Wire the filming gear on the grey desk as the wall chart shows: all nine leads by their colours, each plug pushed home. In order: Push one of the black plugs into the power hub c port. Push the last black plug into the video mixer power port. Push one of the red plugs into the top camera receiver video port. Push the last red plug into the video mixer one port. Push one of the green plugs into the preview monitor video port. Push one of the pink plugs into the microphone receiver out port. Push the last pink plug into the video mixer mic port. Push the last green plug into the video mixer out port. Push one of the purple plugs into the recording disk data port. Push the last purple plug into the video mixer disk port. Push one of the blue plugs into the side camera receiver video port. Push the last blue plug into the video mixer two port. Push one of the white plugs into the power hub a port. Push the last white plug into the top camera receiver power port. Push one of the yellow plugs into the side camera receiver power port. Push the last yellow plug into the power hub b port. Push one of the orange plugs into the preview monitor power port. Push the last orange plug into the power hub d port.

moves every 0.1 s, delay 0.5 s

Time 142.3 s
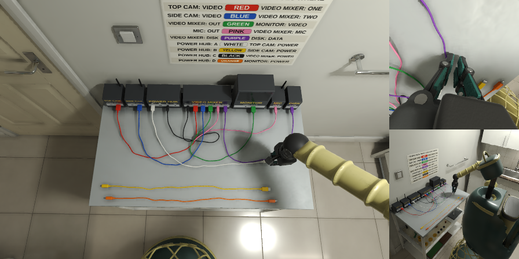C571 R586770312499600500512500401012e640646226

R499505502
R498501505500500500500
R498500505
R498499504
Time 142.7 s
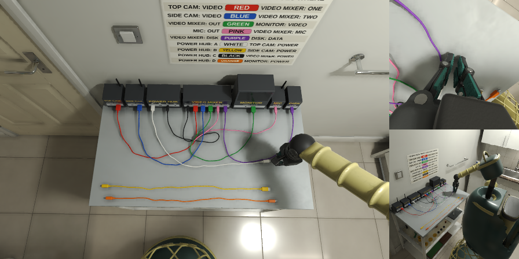C571 R590774312500600500512500401012e641649226

R496499502
R492500500
R488500499
R485500498
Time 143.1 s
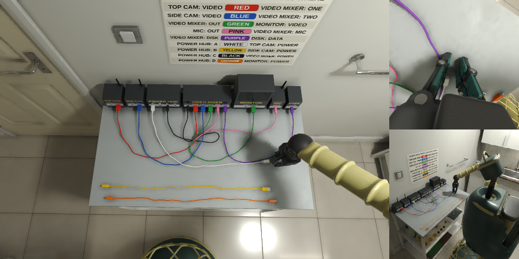C571 R590775313500600500512500401022e640649228

R484500497e496497507
R484500498e496498507
R484500498e495496507
R484500498e494496508
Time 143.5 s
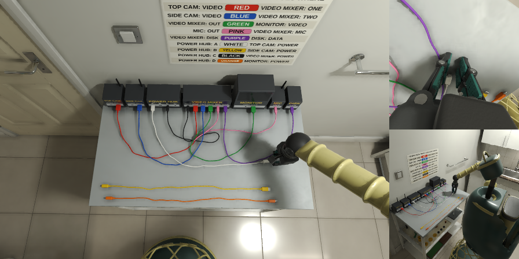C571 R587775314500600500512500401022e638647230

R483500498e494496508
R484499498
R484499498
R485499498
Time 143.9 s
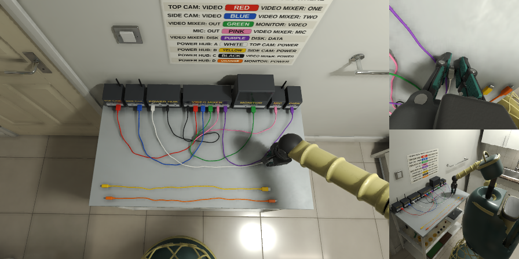C571 R580775313500600500511500401022e635646234

R490501499
R496502499500500500478
R499501499
hold
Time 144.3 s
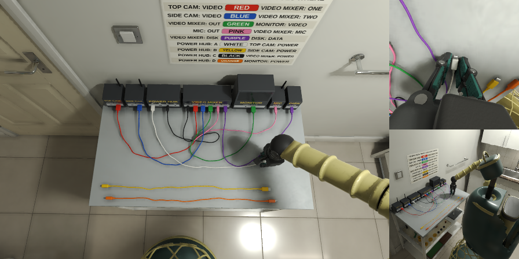C571 R572775312500600500511500401022e632643238

hold
hold
hold
R499492500
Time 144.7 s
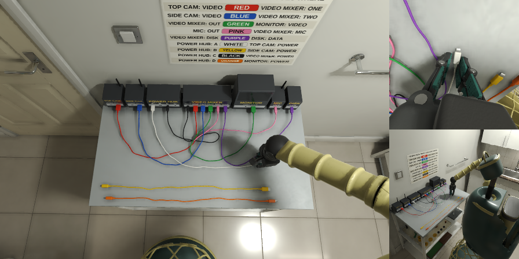C571 R571776312500600500511500401013e630642240

R499481500500499500500e505496489
R496468500500497500500e505492485
R490462500500496500500e500487487
R471468501500493500500e488482503
R451478501499491500500e476481522
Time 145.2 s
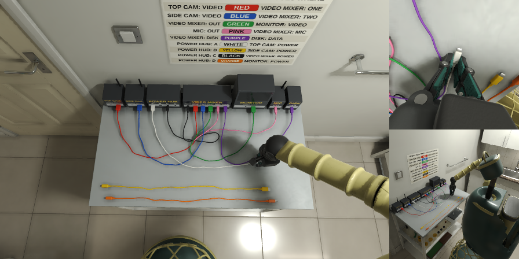C571 R570775312500600500511500401013e630642239

R441490502499489499500e468482534
R438497502500488500500e464486538
R438500501500487501500e463490538
R438500501500486501500e462492536
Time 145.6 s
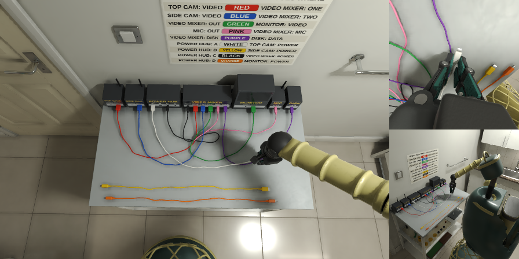C571 R567762312500600501516501401013e630637235

R437500501500486501500e459495536
R436500502500485501500e458496535
R437500502500484501500e457497533
R438500502500484501500e456500531
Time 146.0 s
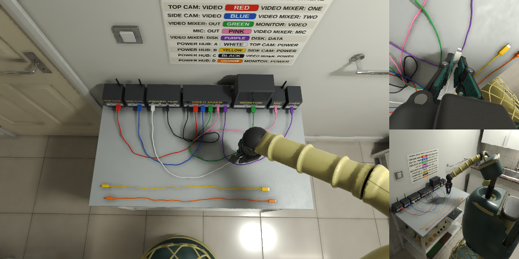C571 R541758312501600500533499406013e613629252

R438500504500484501500e456502530
R437500506500484501500e455505529
R437501508500483501500e455508528
R439501510500483501500e454510526
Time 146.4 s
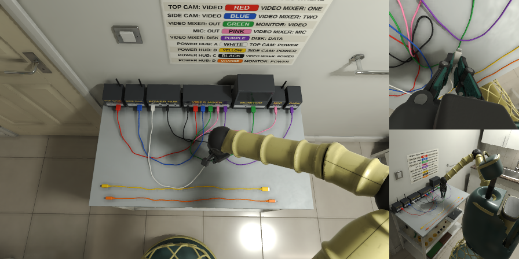C571 R510758313501600500556499417013e594627267

R439500514501483501500e455511524
R440500517501483501500e456515522
R441500520500484501500e456517521
R442500523500485501500e456519519
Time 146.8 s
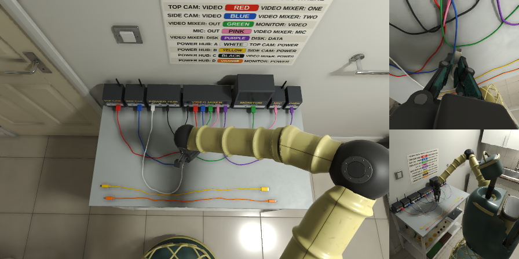C571 R486758314501600500573499431013e572628280

R443500527501485501500e456521517
R445501529501485501500e456523516
R446500531501486501500e456524514
R447500533501487501500e455526512
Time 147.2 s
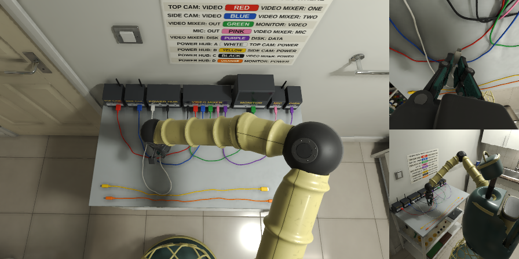C571 R460758321501600500588499453013e552635290

R448500533501488500500e454528510
R449501533501489500500e454528507
R455504532501491501500e455527505
R463508530502493501500e461527503
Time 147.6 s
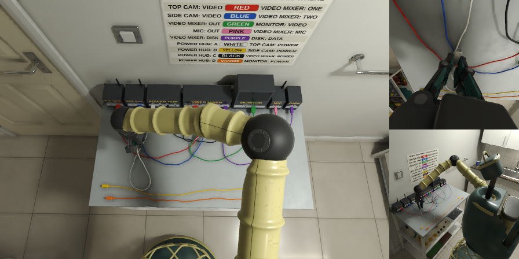C571 R435758332501600499597499474013e532645297

R476515526502495500500
R489521521501496500500
R497518516
R501514512
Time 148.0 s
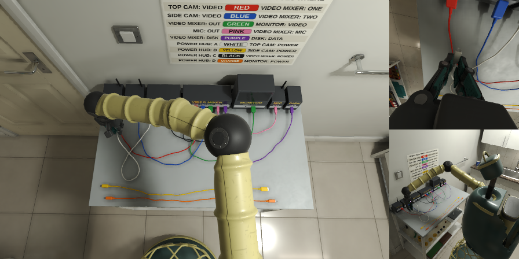C571 R412758346501600498600499492013e511657301

R502509509
R501506507
R500503506
R500501504
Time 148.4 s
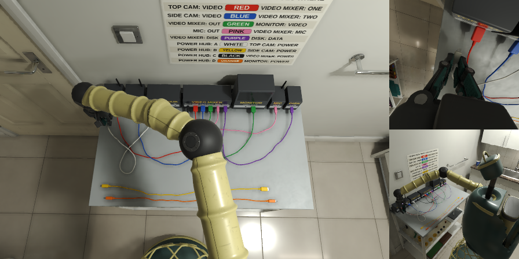C571 R403765356501600499600499499013e501668302

R500500502
R500500501
R500500501
hold
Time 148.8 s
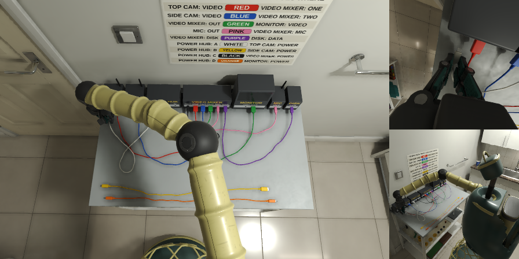C571 R403769360500600500600500499013e500671302

hold
hold
R500499501
R499499504
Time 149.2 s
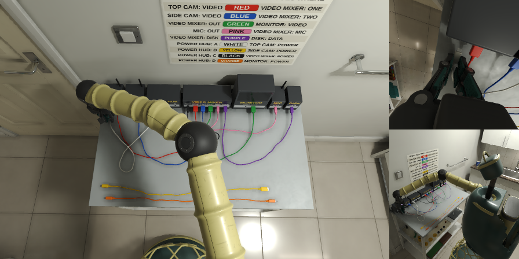C571 R403769361500600500600500499013e500671302

R499499506
R499500508
R500500510
R501500511
R501500511
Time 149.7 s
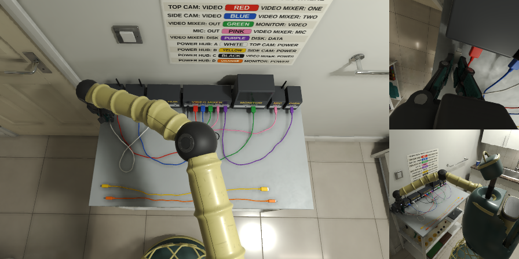C571 R403769362500600500600500499013e499671302

R500499511501500500500
R500500512
R501500510
hold
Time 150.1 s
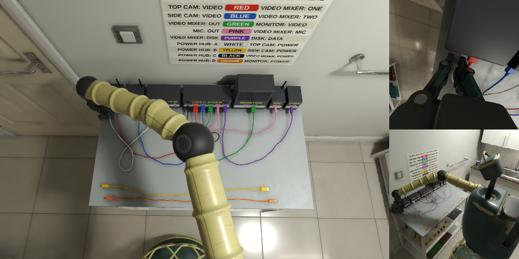C571 R402769365500600499600500499013e497674302

R501500509
hold
hold
hold
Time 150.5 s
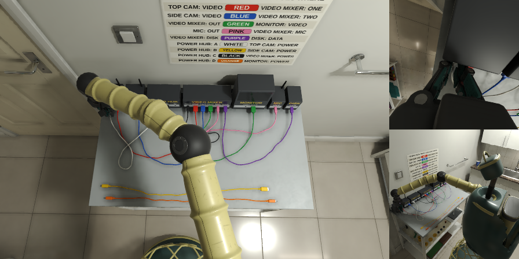C571 R402769367501600498600499499013e495675301

hold
R501500505
R502500501502500501510
R502500501502500500506
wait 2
R500497499
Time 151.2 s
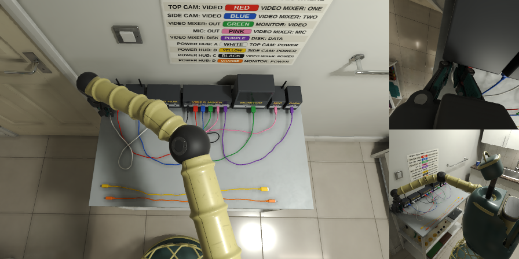C571 R402769367500600499600500499013e495675302

R501490495
R501482490500499500512
R501476479500495500500
R502476468500490500500e521473498
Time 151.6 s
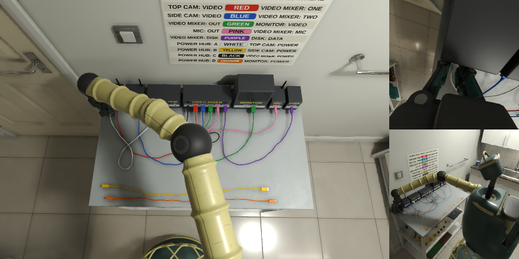C571 R403769368500600500600500499019e496674302

R503483456500482500500e525476499
R505493447499475500500e524479499
R505498443499469500500e524483499
R505499443499466499500e521487499
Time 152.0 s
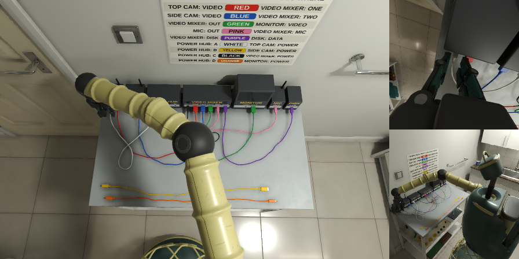C571 R403761361500600501600500505031e499667301

R505500444499465499500e517490499
R505501445499464499500e515493499
R506501446499464499500e514496500
R505500445498465500500e511497500
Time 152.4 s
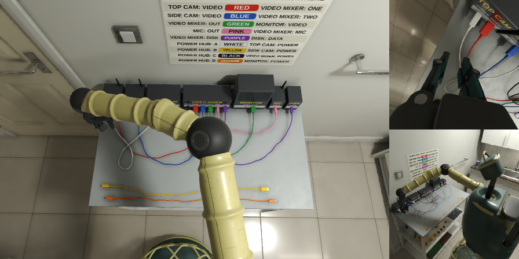C571 R405758341500600501593500537031e510656300

R505500445499466500500e508496499
R505501445499468499500e505497499
R504505450499474499500e501500500
R503511458499480499500e497502501
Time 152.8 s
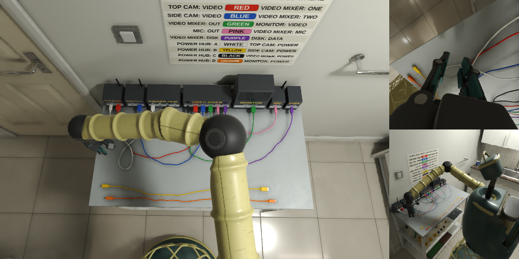C571 R408758317500600501560499580031e517652300

R502518471499487500500e495508503
R501522485499492500500e495512504
R501520493e495513504
R501515498
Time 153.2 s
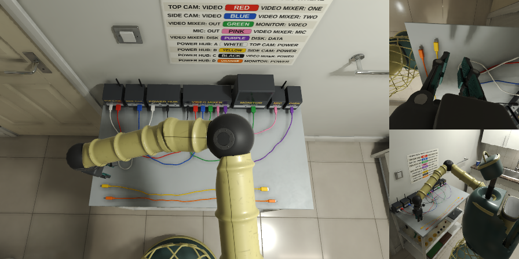C571 R410758294500600501518499598031e520650299

R500508500
hold
hold
hold
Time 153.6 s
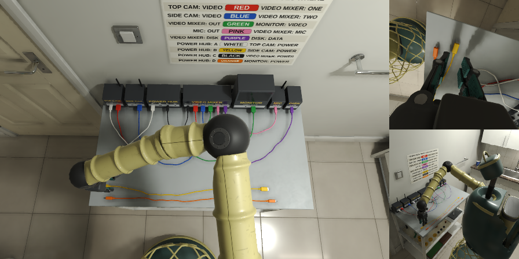C571 R411767285500600500504500600031e517654300

R499507499500500500491
R498515498
R498516499
R500512499e497508502
R500507499e500507502
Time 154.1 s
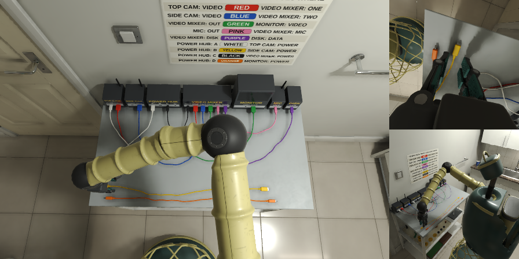C571 R411769285500600500504500600031e517655301

R500503500500500500478
R500501500
hold
hold
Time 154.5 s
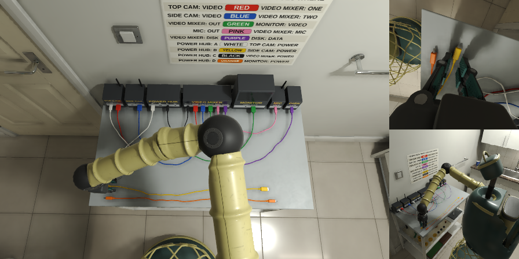C571 R411774285500600500504500600022e514659301

hold
hold
R500492500
R500482500500502500500
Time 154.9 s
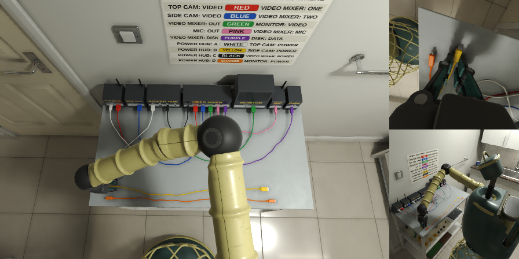C571 R411776285500600500504500600013e514659302

R500472501500512500500e507482495
R501468504500524500500e507477493
R503471510500532500500e508478493
R504478516500536500500e508481494
R505486520500537501500e506485494
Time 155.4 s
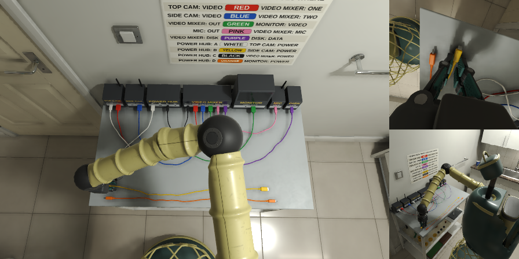C571 R411772285500600500505500600013e515657301

R505492523500537501500e505487495
R506497524500537500500e503491496
R507499525500536500500e501491496
R507500526500536500500e501492497
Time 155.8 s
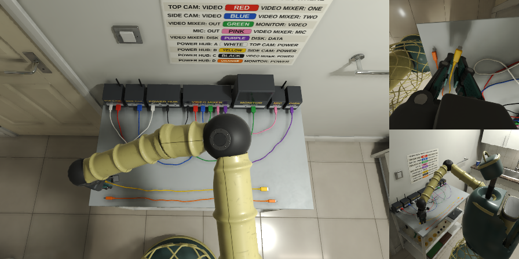C571 R412760289500600500549499587013e519647298

R507499529500536500500e501493497
R508499535500531501500e504497499
R511500542501523500500e507502501
R514500550501512500500e509510505
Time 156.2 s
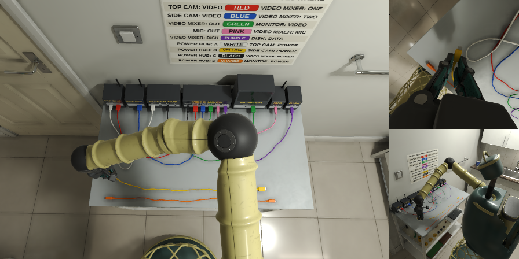C571 R414758299500600500588500547013e520643296

R515500556500504500500e511515507
R514499558e508518508
R514501556e506518507
R512505550e502519507
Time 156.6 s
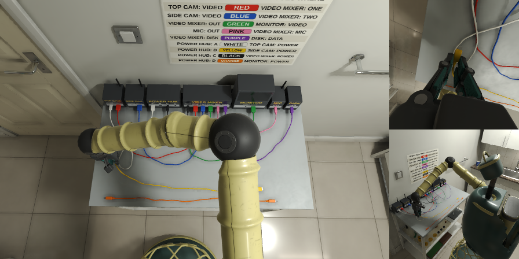C571 R418758315500600500600500503013e522642296

R509510543e499520507
R506516531e496519506
R502519522e494518505
R500518514
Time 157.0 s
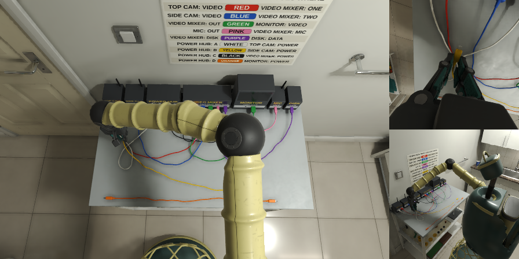C571 R425758343500600499600500499013e526650299

R500513509
R500509506
R500504505
R499502504
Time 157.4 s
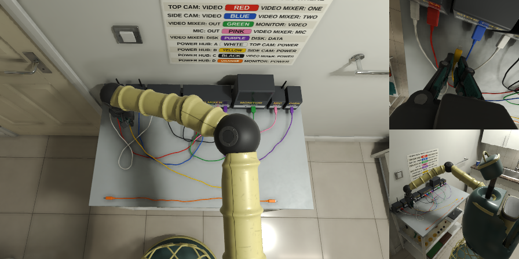C571 R427765356500600499600500499013e524659302

R499501503
R500500502
hold
hold
